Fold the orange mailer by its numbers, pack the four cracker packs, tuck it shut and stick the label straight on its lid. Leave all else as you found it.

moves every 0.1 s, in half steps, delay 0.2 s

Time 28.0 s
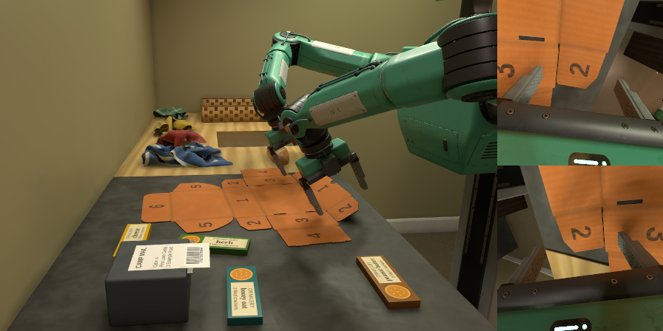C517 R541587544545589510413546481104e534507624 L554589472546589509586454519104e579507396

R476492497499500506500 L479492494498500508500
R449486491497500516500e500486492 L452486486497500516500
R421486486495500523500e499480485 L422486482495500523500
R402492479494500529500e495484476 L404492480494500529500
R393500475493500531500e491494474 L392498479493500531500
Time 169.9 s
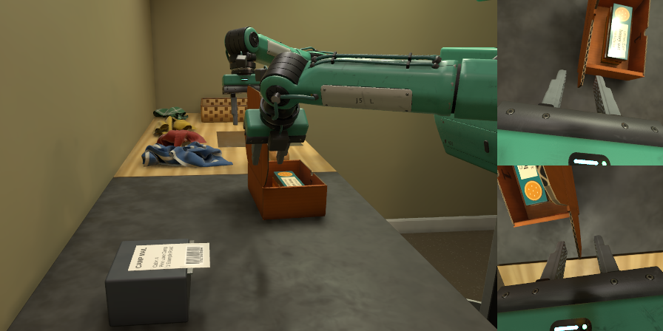C517 R499556531505598480401501483040e556522612 L510563458490579560599500517040e603518390

L502498500
R502498502500500500500
hold
hold
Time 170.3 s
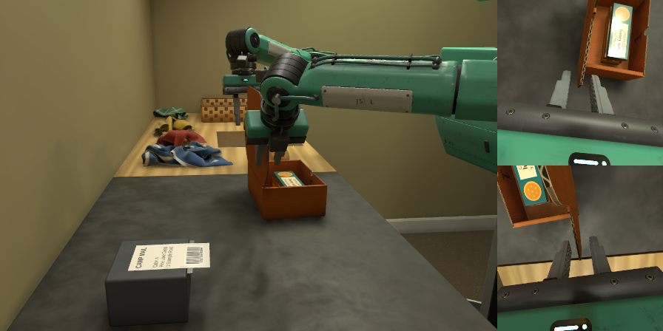C517 R499556530504598479401500483027e556522612 L510563458490579560598500517027e603518390

R502498500500500500486 L504498501500500500486
hold
hold
R502498500500500500487 L502498502500500500487
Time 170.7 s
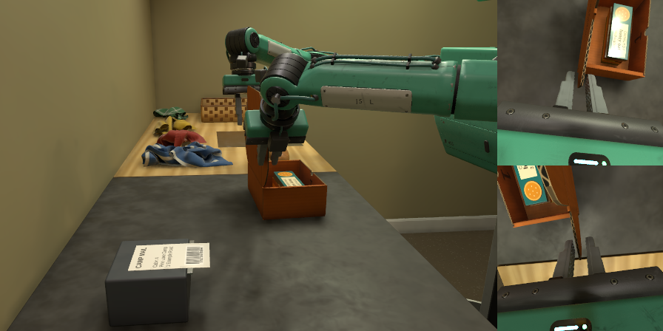C517 R499556530504598480401501483013e556522612 L510563458490579560598500517013e603518390

hold
R504498501500502502500 L502498502500496502500
R510498502500514502500 L510498504499484504500
R518498501499528504500 L517498505499472504500
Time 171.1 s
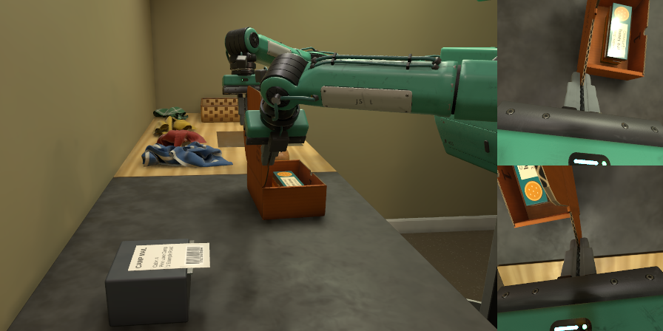C517 R499556530504598480401501483002e556522612 L510563458490579560598499517002e603518390

R522498502499536504500 L521498506499466506500
R522498502499538504500 L521500508499464506500
R520500499497536504500 L519500509499464506500e530476481
R520500499497536504500 L519500509499464504500e527468486
